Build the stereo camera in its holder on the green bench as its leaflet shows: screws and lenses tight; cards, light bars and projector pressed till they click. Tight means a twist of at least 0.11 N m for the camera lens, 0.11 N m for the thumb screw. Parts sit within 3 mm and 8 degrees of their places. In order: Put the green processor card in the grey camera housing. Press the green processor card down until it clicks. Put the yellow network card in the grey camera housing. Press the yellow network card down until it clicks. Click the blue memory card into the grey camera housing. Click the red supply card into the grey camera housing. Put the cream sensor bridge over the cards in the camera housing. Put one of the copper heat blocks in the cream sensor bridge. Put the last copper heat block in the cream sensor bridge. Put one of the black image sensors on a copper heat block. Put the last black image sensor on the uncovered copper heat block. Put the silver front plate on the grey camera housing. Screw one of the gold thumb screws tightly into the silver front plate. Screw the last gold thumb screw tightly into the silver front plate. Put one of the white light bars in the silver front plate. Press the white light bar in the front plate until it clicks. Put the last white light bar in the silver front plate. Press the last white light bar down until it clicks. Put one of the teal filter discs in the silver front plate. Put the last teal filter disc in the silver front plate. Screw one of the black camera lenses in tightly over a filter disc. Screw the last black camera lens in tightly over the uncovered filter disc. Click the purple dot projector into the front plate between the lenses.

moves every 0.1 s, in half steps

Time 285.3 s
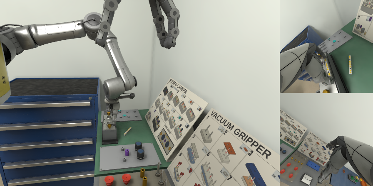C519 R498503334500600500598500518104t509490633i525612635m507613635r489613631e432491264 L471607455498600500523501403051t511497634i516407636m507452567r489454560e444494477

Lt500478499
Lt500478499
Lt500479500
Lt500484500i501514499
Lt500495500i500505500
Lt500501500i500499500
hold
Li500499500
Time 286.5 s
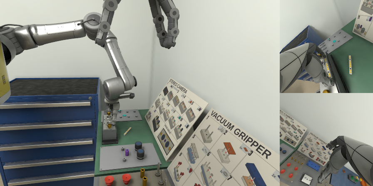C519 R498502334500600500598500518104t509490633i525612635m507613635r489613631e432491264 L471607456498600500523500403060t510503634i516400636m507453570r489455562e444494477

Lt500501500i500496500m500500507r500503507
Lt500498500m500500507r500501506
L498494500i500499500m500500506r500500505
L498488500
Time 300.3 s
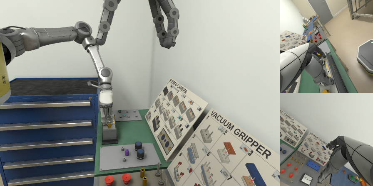C519 R497502334500600500598500518104t509490633i525612635m507613635r489613631e432492264 L458607452499600499477501597055t511499634i516404635m507452568r489453560e411503528

Lt500501500i500499500
Lt500502500i500497500
Lt499505500i500492500m500501503r500501503
Lt499504500i500494500m500501507r500503506
Lt500501500m500502508r500503507
Lt500498500m500500507r500502507
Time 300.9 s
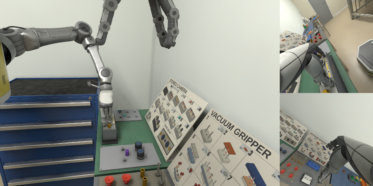C519 R498502334500600500598500518104t509490633i525612635m507613635r489613631e432492264 L458607452499600499477501597062t510503634i516397635m507453573r489455565e411503528

L498494502m500500505
L498488502r500500503
L498484500m500500502
L498484500t500498500i500502500
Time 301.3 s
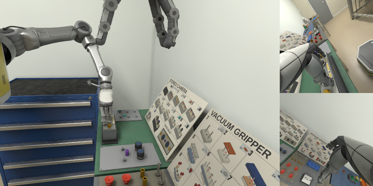C519 R498502334500600500598500518104t509490633i525612635m507613635r489613631e432492264 L458606452499600499477501597060t510501634i516397635m507453579r489457571e411501528

L498488504t501494500i500505500
L498492506502500498500t501491499i500508499
Lt502490496i500510496
Lt502491494i500510493
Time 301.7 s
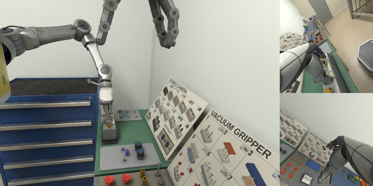C519 R497502334500600500598500518104t509490633i525612635m507613635r489613631e432492264 L458604453500600500477500597045t512492632i516407634m507453580r489457571e410499528

L496500500i500505495
Lt501496495i500504495
L498502500t500496499i500503500
L498502500t500489499i501511498m500500498r500500498
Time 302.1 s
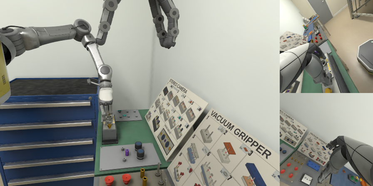C519 R498502334500600500598500518104t509490633i525612635m507613635r489613631e432492264 L458604453500600500477500597035t513485626i516414627m507453580r489457571e410500528

L498504500t500499498i500501498m500499500r500500501
L498504500t499498500i500503499m500500499r500500499
L498506500t500491498i501509497m500500497r500499497
L498506502t500502499i500497500m500500501r500500501
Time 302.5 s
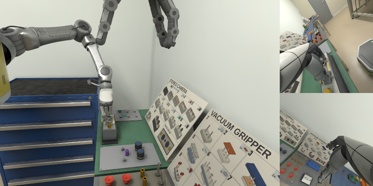C519 R498502334500600500598500518104t509490633i525612635m507613635r489613631e432492264 L458605453500600500477500597028t514481626i517419626m507453579r489456570e411501528

L498508502t499498499i500501499m500500501r500500501
L498508500t499505497i499494498m500500503r500501502
L498508500t499504500i499496500m500500501r500500501
L498508500t499505500
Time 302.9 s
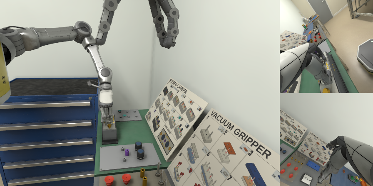C519 R497502334500600500598500518104t509490633i525612635m507613635r489613631e432492264 L458607453500600500477500597026t515479623i517420624m507453580r489457571e411502528

L498510500i500497501
L498516500i500496501
L498520502
L496520502t500503501i500494502
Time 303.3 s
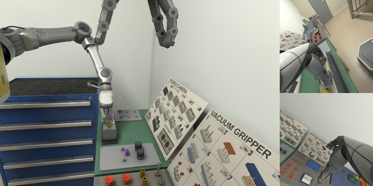C519 R497502334500600500598500518104t509490633i525612635m507613635r489613631e432492264 L458608452501600500477500597030t514482623i517419623m507453580r489456572e411503528

L496520502t499503502
Li499493503
Lt499503503i499492504
Lt499504503i499491504
L496516502
L498500502t499505503i499490504
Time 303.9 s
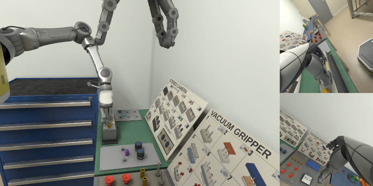C519 R497502334500600500598500518104t509490633i525612635m507613635r489613631e432492264 L458607452501600500477500597030t514482624i517418625m507453580r489456572e411503528

L498482506t499505503i499489503
L503470514t499504502i499491502
L507466524500502500500t501497497i500501499
L511476540500504500500t502492496i501509496
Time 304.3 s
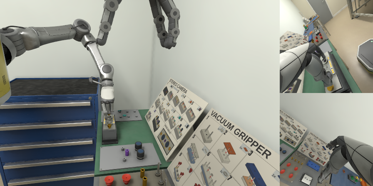C519 R498502334500600500598500518104t509490633i525612635m507613635r489613631e432492264 L460602456500600500478500598036t514484625i516410627m507453580r489456572e409499529

L518488557500504500500t502490496i501513496
L529504573500506500500t501493499i501508499
L535516585500508500500t499498502i501506500m500500499r500500499
L537524591500508500500t498508503i500501500m500499500r500501500
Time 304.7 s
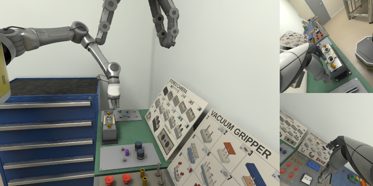C519 R498502334500600500598500518104t509490633i525612635m507613635r489613631e432492264 L466604472500600500483500599023t515477624i517422624m507453580r489456571e405503532

L537528593500508500500t499505499i500504499m500500501r500501500
L535532595502508500500t500499498m500500501r500500501
L535534593502508500500r500499500
L535538591502508500500t501496499i500501500
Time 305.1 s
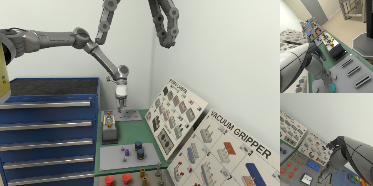C519 R497502334500600500598500518104t509490633i525612635m507613635r489613631e432492264 L473610490500600499488501599024t515479623i517425624m507453581r489457572e405511533

L533540581502506500500t501495500
L524538559502504498500t500492498i501508497m500500498r500500499
L515536535t501484496i503517494m500500496r500500497
L505522516t500499500i500498501m500500501r500501500
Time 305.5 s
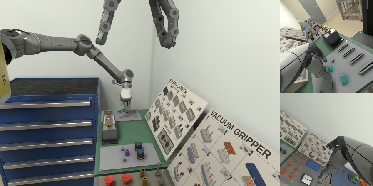C519 R498502334500600500598500518104t509490633i525612635m507613635r489613631e432492264 L479619504500600499492501600006t517466620i519436620m507453578r489456570e409521531

L500508504502500500500m500500502r500500501
L498500500i498490503
hold
hold
Lt500501500
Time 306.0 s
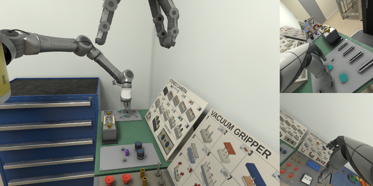C519 R497502334500600500598500518104t509490633i525612635m507613635r489613631e432492264 L479620504500600500492500600017t516473622i517425624m507453580r489456571e410522530

hold
hold
L498514500
L498528502
L498532500
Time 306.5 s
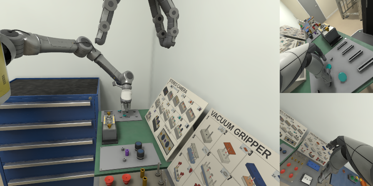C519 R497502334500600500598500518104t509490633i525612635m507613635r489613631e432492264 L479623504500600500492500600018t516473622i517425624m507453580r489456571e410524529

L498526500
hold
L496502498
hold
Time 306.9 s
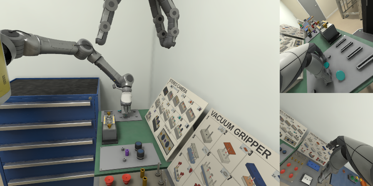C519 R498502334500600500598500518104t509490633i525612635m507613635r489613631e432492264 L479626504500600500492500600018t516473622i517425624m507453580r489456571e411527529

Lt500499500i500502500
Lt501495500i501505500
hold
Lt501495500i501505500
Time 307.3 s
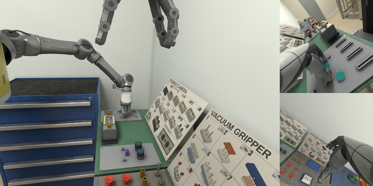C519 R498502334500600500598500518104t509490633i525612635m507613635r489613631e432492264 L479626504500600500492500600012t516470622i518429624m507453580r489456571e411527529

L498498500t501496500i500505500
Lt501496500i500505500
Lt500496500i500505500
Lt500499500i500501500
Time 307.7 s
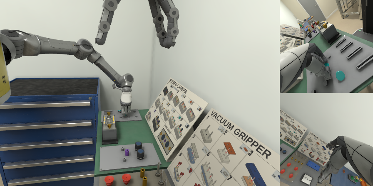C519 R497502334500600500598500518104t509490633i525612635m507613635r489613631e432492264 L479626504500600500492500600007t517466623i518433624m507453580r489456571e411527529

Lt500497499i501504498m500500499r500500499
Lt500494498i501507497m500500496r500500497
Lt500492497i501508496r500500497
Lt500492497m500500497r500500497
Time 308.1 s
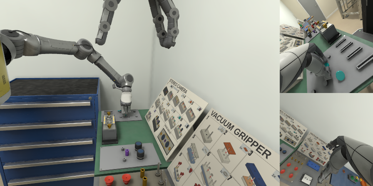C519 R497502334500600500598500518104t509490633i525612635m507613635r489613631e432492264 L479626504500600500492500600007t517466622i518433624m507453577r489456568e411527529

Lt501491497m500500497r500500497
Lt501491498m500500497r500500497
Lt501491498m500500497r500500497
L498496498t501491497m500500497r500499497
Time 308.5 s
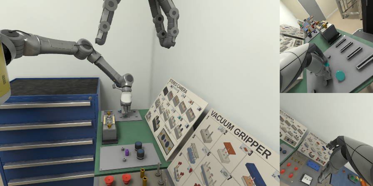C519 R497502334500600500598500518104t509490633i525612635m507613635r489613631e432492264 L479626504500600500492500600007t517466623i518433624m507453573r489456564e411527529

L496482490500496500500
L491464482500488500500t501492497i502509496m500500497r500499497e494462508
L485456471500480500500e483450515
L481458461500476500500t501492497m500499497r500499498e477458519
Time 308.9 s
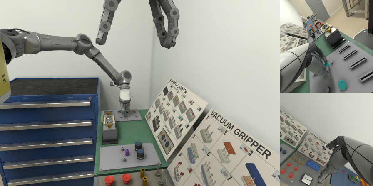C519 R498502334500600500598500518104t509490633i525612635m507613635r489613631e431491263 L477620500500600500482500598007t517466622i519433624m507453569r489455561e408520531

L480462457500472500500
L482466459500472500500
L483470461500472500500
L481472461498472500500
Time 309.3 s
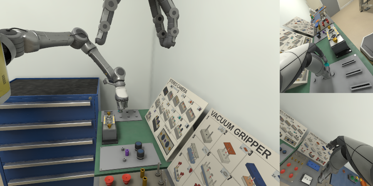C519 R497502334500600500598500518104t509490633i525612635m507613635r489613631e432491264 L474614492500600501464499593007t517466622i519433624m507452568r489454560e402511535

L483472461498472498500
L483474461498474498500
L483474461500474500500
L483474461500472500500
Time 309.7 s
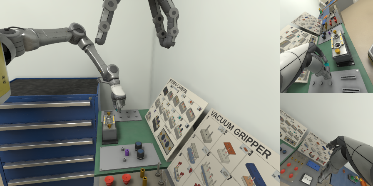C519 R497502334500600500598500518104t509490633i525612635m507613635r489613631e432491264 L471608484500600500446500584007t517466622i519433624m507452568r489454560e399505536

L483476461498472500500
L482476459498474500500
L480478459500474500500
L480478457500472500500
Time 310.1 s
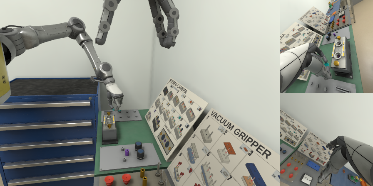C519 R497502334500600500598500518104t509490633i525612635m507613635r489613631e432491264 L467603474500600500428500569007t517466622i519433624m507452568r489454560e399497534

L480480453500472500500
L478484451500474500500
L478492453500478500500
L480504459500480500500
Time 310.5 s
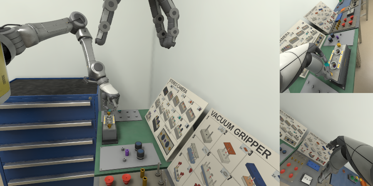C519 R497502334500600500598500518104t509490633i525612635m507613635r489613631e432491264 L463601464500600499416500555007t517466622i519433624m507452568r489454560e404490529

L487518472502484500500e528518487
L491528486502490500500e516538499
L496520494500496500500e506532506
L496508500e500522504
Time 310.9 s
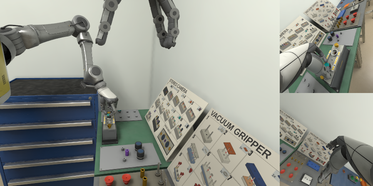C519 R498502334500600500598500518104t509490633i525612635m507613635r489613631e432492264 L462605461499600500413499549007t517466622i519433624m507452568r489454560e408494528

Le498510504
L496500500
hold
hold
hold
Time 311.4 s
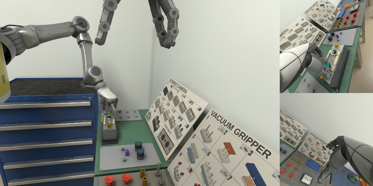C519 R497502334500600500598500518104t509490633i525612635m507613635r489613631e432491264 L462605461500600500413500549007t517466622i519433624m507452568r489454560e407495529

L498502500e498514504
L498506498500498498500e498520506
L496506498e498520506
L498506500e498516506
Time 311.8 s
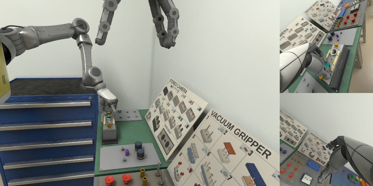C519 R497502334500600500598500518104t509490633i525612635m507613635r489613631e432491264 L462607461500600500412500548007t517466622i519433624m507452568r489454560e406498530

L498506502e500514502
L498504502e502510500
L498502500
hold
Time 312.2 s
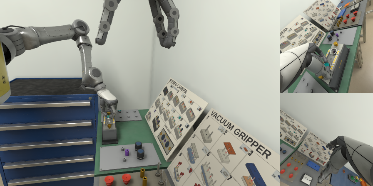C519 R498502334500600500598500518104t509490633i525612635m507613635r489613631e432491264 L462608461500600500412500548007t517466622i519433624m507452568r489454560e406500531

hold
L496500500
hold
L498500500
Lt501493498i500506498r500499500
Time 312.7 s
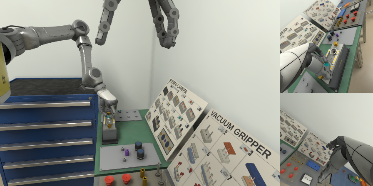C519 R497502334500600500598500518104t509490633i525612635m507613635r489613631e432491264 L462608461501600500412500548007t517467622i519434624m507452568r489454560e406500531

Lt500498499i500502499r500499500
Lt500501500i500499500r500501500
Lr500501500
Lt500501500i500498500
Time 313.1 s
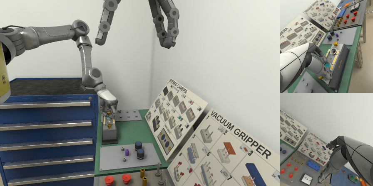C519 R498502334500600500598500518104t509490633i525612635m507613635r489613631e432491264 L462608461501600500412500548008t517467622i519433623m507452568r489454560e406500531

Lt500502500
Lt500503500i500495501
Lt500503500i500494501
Li500494501
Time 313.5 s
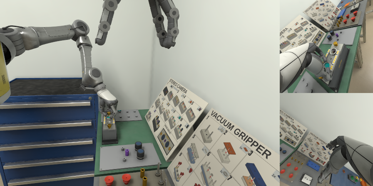C519 R497502334500600500598500518104t509490633i525612635m507613635r489613631e432491264 L462608461500600500412500548014t516470622i519428624m507452568r489454560e406500531

hold
Lt500501500i500501500
Lt500501500
Lt500502500
hold
Lt500501500
L498496500500502500500
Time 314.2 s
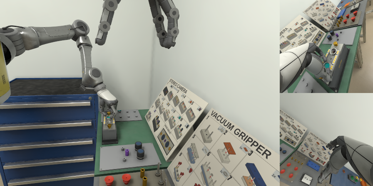C519 R497502334500600500598500518104t509490633i525612635m507613635r489613631e432491264 L462608461500600500412500548016t516472622i519428624m507452568r489454560e406500531

L498480502502508500500t500499500e494484502
L498464506504516498500t500500501i499499499m500501504r500501503e486472503
L499462518508528498500m500501507r500501506e484462501
L499472532510538496500i499499500m500502508r500501506e486460499
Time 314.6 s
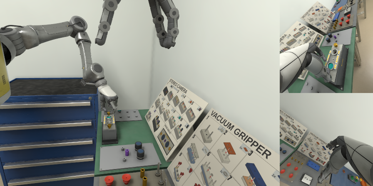C519 R497502334500600500598500518104t509490633i525612635m507613635r489613631e432492264 L462602463502600504421499562015t516472623i518427623m507453573r489456565e403495532

L502484546512550494500t500500499m500500507r500501506e484468501
L502494554514558491500m500500505r500501505
L502502556514562491500
L500506556512562490500r500500502
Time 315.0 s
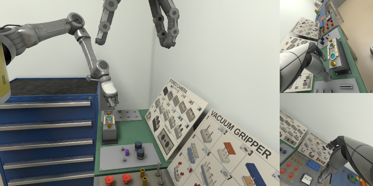C519 R498502334500600500598500518104t509490633i525612635m507613635r489613631e432492264 L464601475512599511453496588015t516472622i518427624m507454579r489457571e399491533

L500510554510562488500
L500512552510562488500
L500514550509562486500
L500514550507562484500
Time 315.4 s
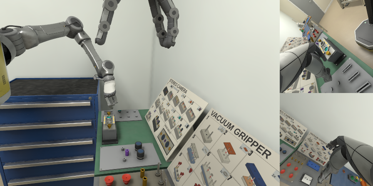C519 R497502334500600500598500518104t509490633i525612635m507613635r489613631e432492264 L464603485528596508497493600015t516472622i518427624m507454579r489456571e395496536

L500516550503560484500m500499501
L500516550501560486500
L500516550501562484500
L502516550499562484500
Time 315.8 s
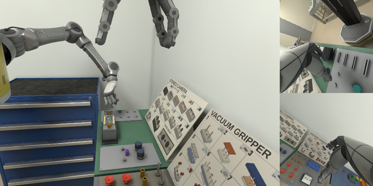C519 R497502334500600500598500518104t509490633i525612635m507613635r489613631e432492264 L465607496540592493541489591016t516472622i518427624m507453580r489456571e394503538

L502516550497562484500
L504516550495562484500
L504518552493560484500
L506520554493560486500e543538480
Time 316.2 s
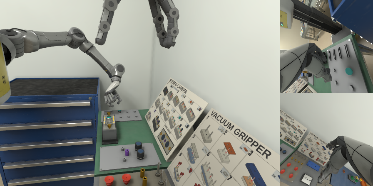C519 R497502334500600500598500518104t509490633i525612635m507613635r489613631e432492264 L466610506542586470575486565016t516472622i518427624m507453580r489456571e397511538

L506520556492562488500
L510520556490562488500
L510526558490562488500
L512528558490558490500
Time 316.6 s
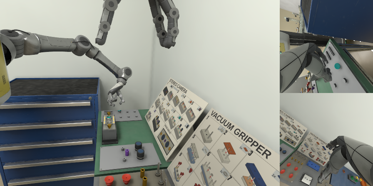C519 R498502334500600500598500518104t509490633i525612635m507613635r489613631e432492264 L467614516531579448594483531016t516472622i518427624m507453580r489456571e407522532

L512530542492546494500
L511530520496530496500
L506520504500516498500
L500508498
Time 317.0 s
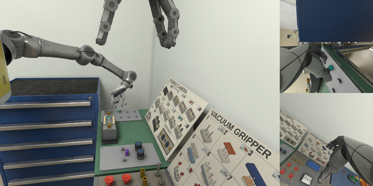C519 R498502334500600500598500518104t509490633i525612635m507613635r489613631e432492264 L469620522519575437598482508016t516472622i518427624m507453580r489456571e415535524

hold
L498498498
hold
hold
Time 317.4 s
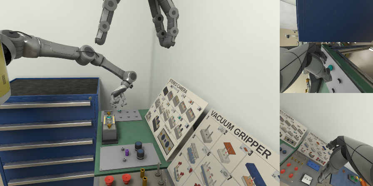C519 R497502334500600500598500518104t509490633i525612635m507613635r489613631e432492264 L469620522519576438598482507016t516472622i518427624m507453580r489456571e416536523

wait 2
L496498498
hold
L496498498
L496498496
